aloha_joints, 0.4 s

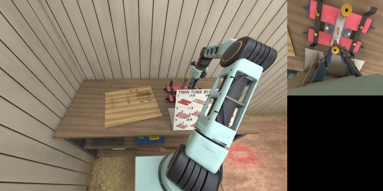R joints 38 51 21 72 -19 61 -43, 583 -266 151, 0 0 -100, 48 -88 0, 28. Torso joints 443. Base. Head -2 48. Camera -1 132 727, 66 -2 -75, -3 -100 0
[0.662, 0.882, 0.372, 1.249, -0.324, 1.065, -0.758, 0.20, 0.443, 0.000, 0.000, 0.000, -0.033, 0.845]

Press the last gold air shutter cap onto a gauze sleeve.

[0.660, 0.887, 0.372, 1.242, -0.324, 1.069, -0.758, 0.27, 0.444, 0.000, 0.000, 0.000, -0.033, 0.844]
